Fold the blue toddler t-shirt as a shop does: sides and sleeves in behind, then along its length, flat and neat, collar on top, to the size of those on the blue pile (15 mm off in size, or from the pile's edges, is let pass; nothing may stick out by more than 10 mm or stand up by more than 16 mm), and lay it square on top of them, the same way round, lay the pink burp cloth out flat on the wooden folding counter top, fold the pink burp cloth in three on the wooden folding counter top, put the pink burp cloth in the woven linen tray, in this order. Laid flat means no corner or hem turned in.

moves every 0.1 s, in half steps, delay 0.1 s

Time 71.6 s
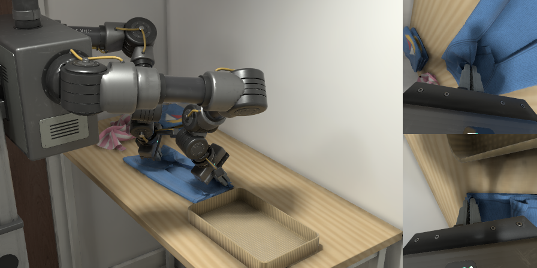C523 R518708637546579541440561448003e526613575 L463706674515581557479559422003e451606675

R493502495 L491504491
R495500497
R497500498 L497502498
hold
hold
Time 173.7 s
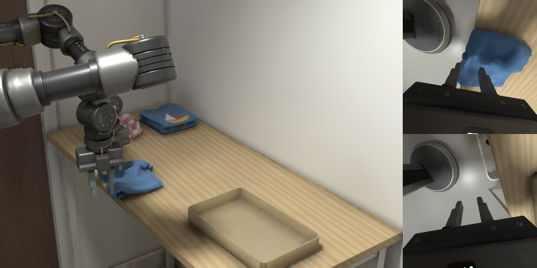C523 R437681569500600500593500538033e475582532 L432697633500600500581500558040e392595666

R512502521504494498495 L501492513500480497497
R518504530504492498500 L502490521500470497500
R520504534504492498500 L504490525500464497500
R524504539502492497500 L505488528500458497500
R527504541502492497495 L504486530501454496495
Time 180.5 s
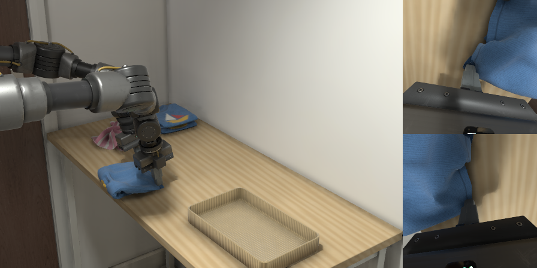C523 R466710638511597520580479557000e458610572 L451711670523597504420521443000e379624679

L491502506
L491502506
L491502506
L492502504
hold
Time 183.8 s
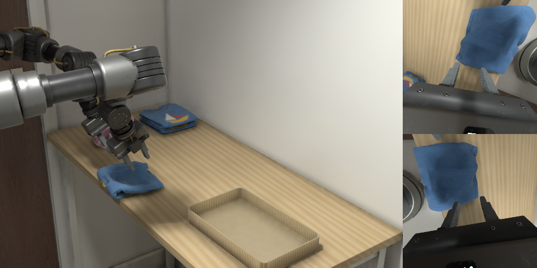C523 R453688630523589540573457553048e467595558 L434688657545589510427543447047e364616696

R468504480511498488500 L472504473506502487500
R468506480511498488508 L474506472506502487508
R465508480511498488500 L471510472508502486500e510506490
R468510480510498490508 L471510472508502486508e517494490
R469510481510498490500 L474508474508502486500e519498487
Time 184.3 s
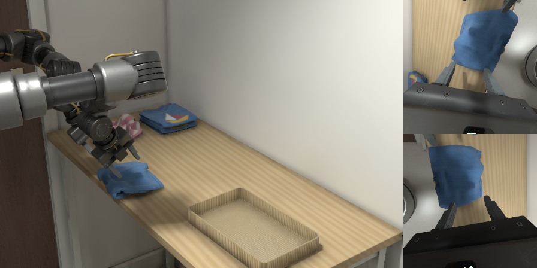C523 R445689624531582549568445549064e467598559 L426690650555582514432554451063e364618696

R471510482511500488508 L477508477506500487508e527500480
R477508484511500488500 L481508482506500487500e529498476
R483506490510498490500 L486506485506502487500e528496478
R490502493507498493500 L493502493504502491500e515498486
L498500496e506498492
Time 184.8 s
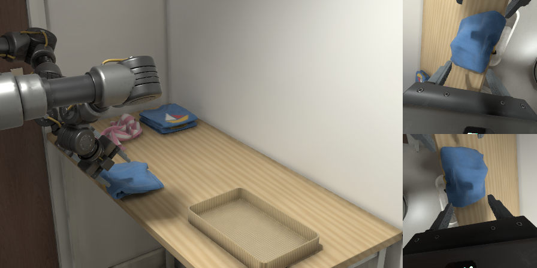C523 R439692620537574557561435544080e463603565 L421691645565574518438565456079e370617691

R500500500
hold
hold
R493510495501500498500 L497510498501500498500
R489520492502500497500 L493520495502500497500e507510490
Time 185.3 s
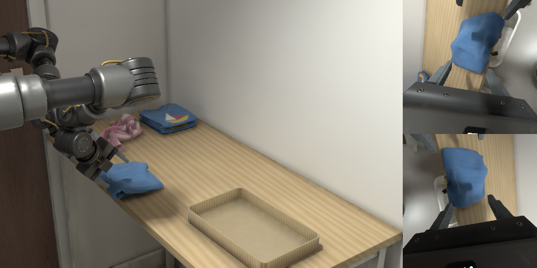C523 R438692620538572558560433544080e463604566 L421692644566573518439566456079e371617690

R483530490502500497500 L492528494503500495500e508516486
R483534490502500497500 L493530493503500495500e500524493
R483536490503500495500e476540527 L490534493502500497500e488532496
R487532494 L493532495502500497500e486524502
R496528499 L498528499e488504506
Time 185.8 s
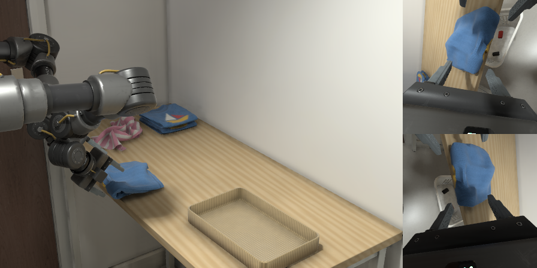C523 R434699617540570559558430542080e459612571 L419698643569570520442569458079e371623689

R503524502e509518480 L503522502e493486507
R511522505e515512476 L509518504e502472504
R513520506500500500500e513504482 L513518506e508468499
R515516510e508494489 L514516508e508474496
R512514511500500500497e506490492 L513514509e506486499
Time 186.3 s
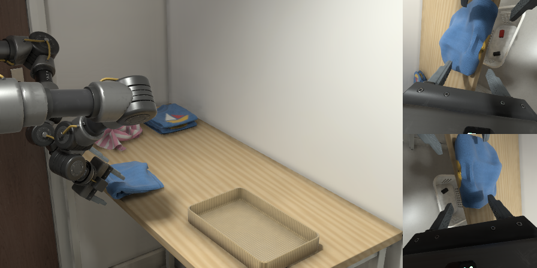C523 R435706618541569560557429542080e460616568 L420705644569569521442570458079e371620690

R513512509500500500497e505492493 L512512511e499494502
R510508507e505496493 L510510510e497498505
R505504503e505498496
R502500501e501498498
Re500498500
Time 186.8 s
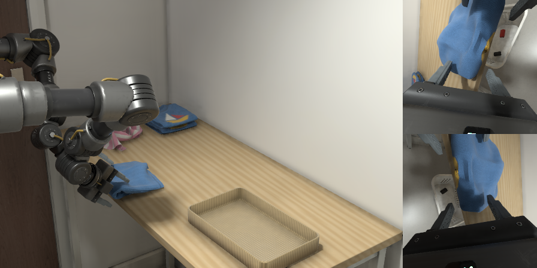C523 R438708620542569560557429541077e461615567 L423708646569569521442570458079e371619690

hold
hold
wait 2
R500500500500500500483 L500500500500500500480
hold
hold
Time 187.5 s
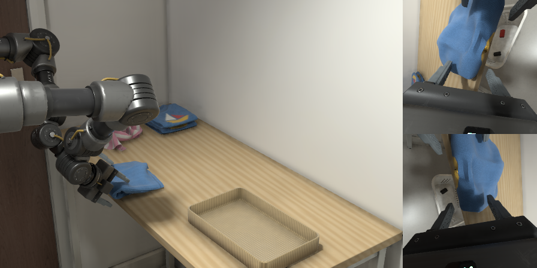C523 R438708620541569560558430542077e461615567 L423708646569569520442570458077e371618690

hold
hold
hold
R500500500500500500485 L500500500500500500485
hold
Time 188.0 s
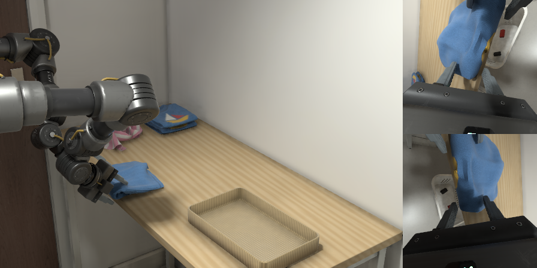C523 R438708621541569560557429542053e461615567 L423708646569569520442570458059e371618690

hold
hold
hold
hold
R498500499500500500490 L500498500500500500490
R498500499500500500490 L500498500500500500490
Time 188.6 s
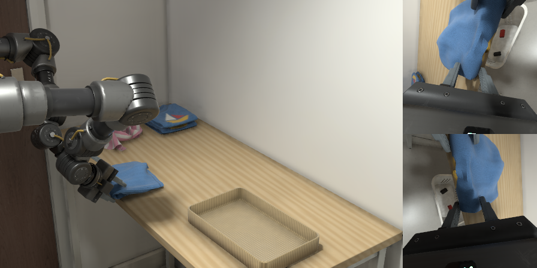C523 R438708621541569560557429542045e461615567 L423708646569569520442570458038e371618690

R500500500500500500490 L500500500500500500494
hold
R500500500500500500494
hold
hold
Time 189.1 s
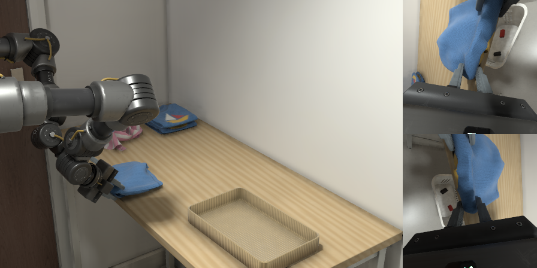C523 R438709620541569560557430542029e461615567 L423708646569569520442570458028e371618690

hold
R500498500500500500490 L500500500500500500490
hold
R500500500500500500497 L500500500500500500497
hold
R500500500500500500492 L498498499500500500492
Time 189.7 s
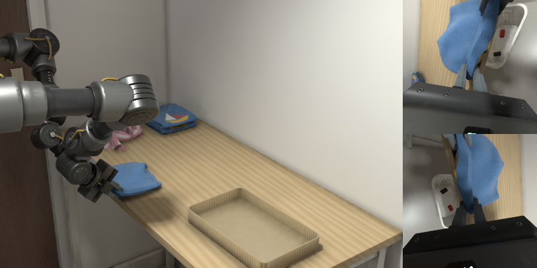C523 R438708620541569559558430542016e461615566 L423708646569569520442570458016e371618690

hold
L500500500
hold
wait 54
R498490499498500503500e508500489 L498492496498500503500
R498480499495500507500e518502474 L498482496495500507500
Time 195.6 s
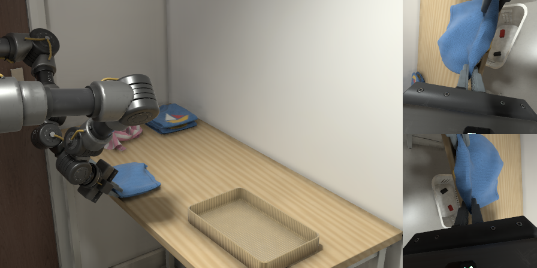C523 R438708621541569559558430542009e461615566 L423708646569569520442570458008e371618690

R501470498494500508500e521502463 L497472498494500508500e482504514
R501464498494500508500 L496466499493500510500
R501460498494500508500 L496460499493500510500
R500456500493500510500 L497456500494500508500
R500456500493500510500 L496458499494500508500
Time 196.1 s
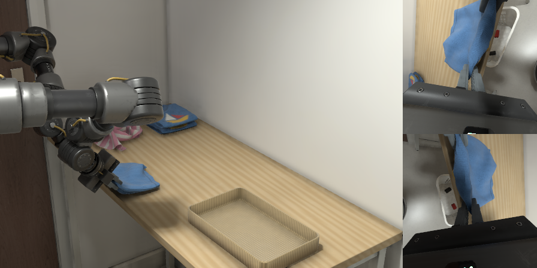C523 R438701620536574556562436545008e465613561 L422700645564575516437564455008e368617693

R501454498493500510500 L497456498495498511500
R498456496492500511500 L495456497494498513500
R495456497491500513500 L493456495491500513500
R493454495491500513500 L493454495491500513500
R492450497491500513500e501436496 L493450495491500513500
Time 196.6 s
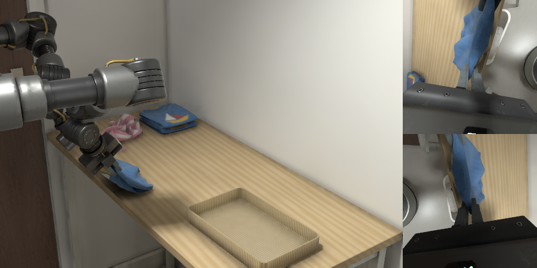C523 R438690619529581551568445549008e467601560 L421689645557581512432555451008e370604693

R491452496490500515500e500440493 L492452494490500515500
R492452494490500515500 L492454494490500515500
R493454493490500515500 L493454493490500515500
R492458494490500515500 L493456493490500515500
R490462493491500513500 L492460494491500513500
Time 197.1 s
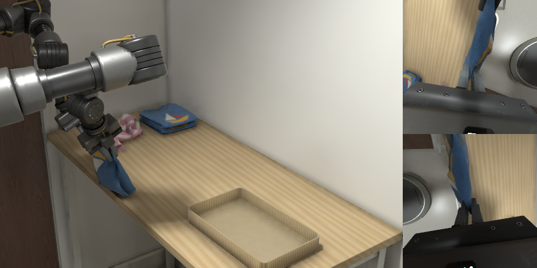C523 R436677618518588544574458553008e467587556 L419677643547588504426541446008e368591694

R492462494492500511500 L492464494492500511500e490460500
R489464495492500511500 L490464493492500511500
R490466493490500510500 L490464493492500511500
R490466493492500511500 L490466493492500511500
R490466493492500511500 L490468493492500511500
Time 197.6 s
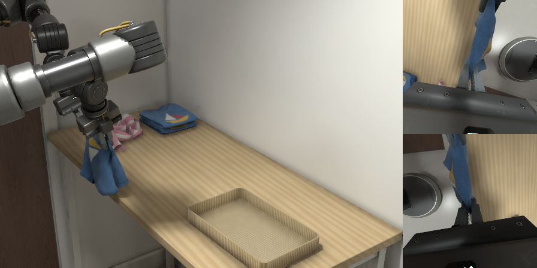C523 R433668617509593536577471556008e467578553 L417667642537593497423529444008e365581695

R490470493492500511500 L490470493492500511500
R490474493492500511500 L490472493492500511500
R492478494492500511500 L492478494492500511500
R493480495492500511500 L495482494492500511500
R495488497 L497490498
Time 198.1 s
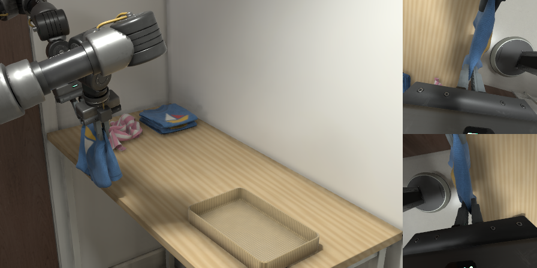C523 R431660615500595530580482558008e467573550 L414660640528596490420517442008e363576695

L498496499
hold
hold
hold
hold
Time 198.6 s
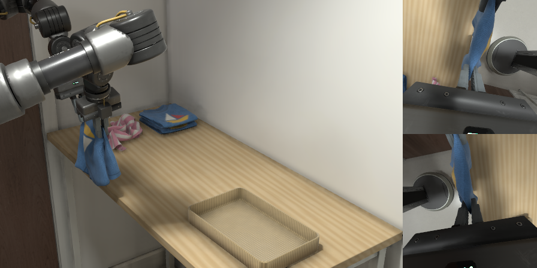C523 R430659614497596528580486558008e467573549 L414659640525596488420514442008e362575695

hold
hold
hold
hold
hold
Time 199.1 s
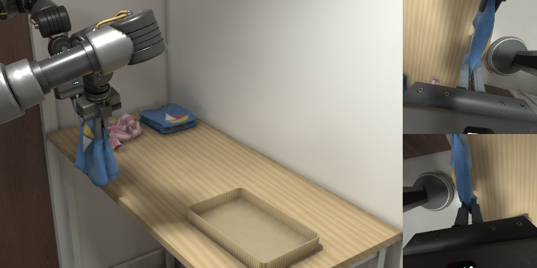C523 R430659614497596528580486558008e467573549 L414659640525596488420514442008e362576695

hold
hold
hold
hold
hold
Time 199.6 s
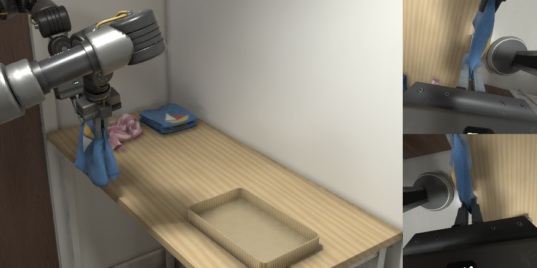C523 R430659614497596528580486558008e467573549 L414659640525596488420514442008e362576695

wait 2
R500502500 L500502500
R497508498498500503500 L497508498498500503500
R493516495497500505500 L493516495497500505500
R492526494495500507500 L490524493495500507500
R490530493495500507500 L490530493495500507500
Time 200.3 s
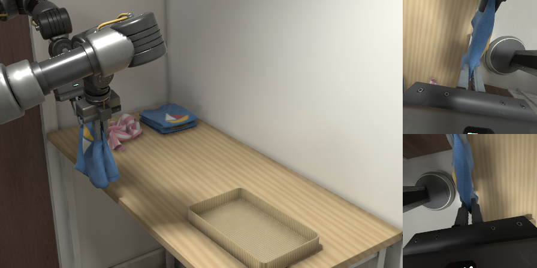C523 R430661614495596526581489558008e468574549 L413661639523596487420511441008e363577695

R489534492495500507500e503520507 L490532493495500507500
R490534493497500505500 L490534493497500505500
R492532494497500505500 L490534493497500505500
R493532495495500507500 L492534494495500507500
R497530498495500507500 L498530499495500507500
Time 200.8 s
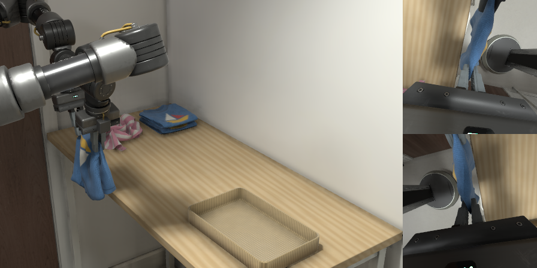C523 R427670612490597522581495558008e469580551 L411670637518597483419504441008e364584696

R502530501495500507500 L502528501495500507500e504518501
R507528505495500507500 L507526505495500507500e503512500
R510526507495500507500 L510526507495500507500e503518502
R511526508497500505500 L513526509497500505500e503522502
R516524512497500505500 L515526510497500505500e506520499
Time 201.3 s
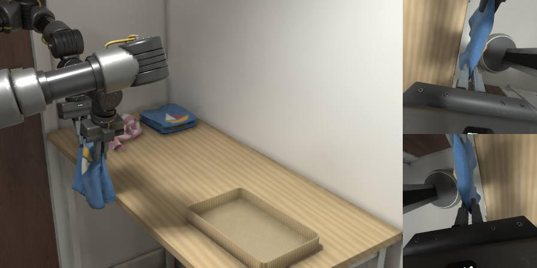C523 R429677613484597518581502558008e469587552 L412677638512597479419497441008e365589696

R516530512495500507500 L515530510495500507500
R520526514495500507500 L520524514494500505500
R521526515495500507500 L521526515495500507500
R523526516495500507500 L523528519495500507500
R529528521495500507500 L529528521495500507500
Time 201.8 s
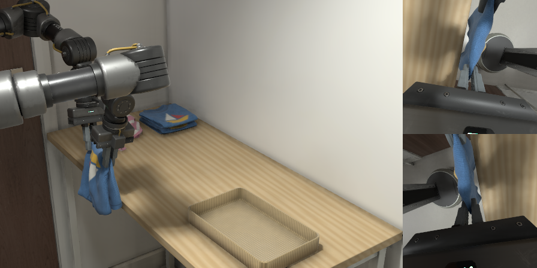C523 R433684617479597514581509558008e469592554 L417684642506597475419490442008e367595695

R534528524495500507500 L534528524495500507500
R538528527494500508500 L538528527494500508500
R539528528494500508500 L539528528494500508500
R538526527494500508500 L538526527494500508500
R538524527495502507500 L536526525495500507500
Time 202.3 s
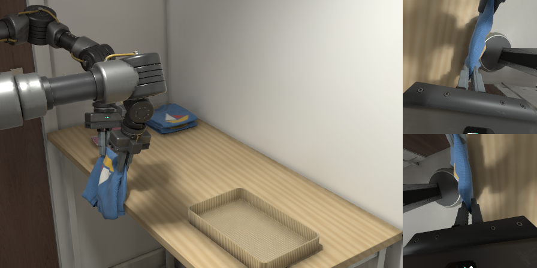C523 R442692623472595509579518558008e467598560 L426692648500595470420482442008e372600691

R536524525 L536522525
R534524524 L534524524
R534522524 L534522524
R533522523 L533522523
R533520523 L533520523
